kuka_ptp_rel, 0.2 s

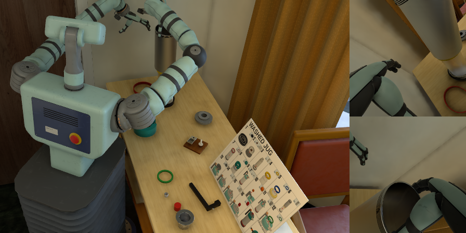R joints 111 51 -66 85 105 -114 103, 605 -130 430, 8 -5 -100, 98 -19 9, 81, tips 13 -16 101, 18 94 101, 4 93 105. L joints 93 28 -35 52 102 -97 15, 663 51 341, 0 1 -100, -63 78 0, 81, tips 12 31 89, 18 -110 89, 3 -111 91. Torso joints 226. Base. Camera -845 -642 1290, 72 21 -67, 35 -93 7

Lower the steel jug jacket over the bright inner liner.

R: PTP_REL {A1 -0.02, A2 -0.31, A3 -0.45, A4 -0.01, A5 -0.46, A6 -0.31, A7 -0.08}
L: PTP_REL {A1 0.00, A2 0.00, A3 0.01, A4 -0.05, A5 0.00, A6 0.01, A7 -0.05}
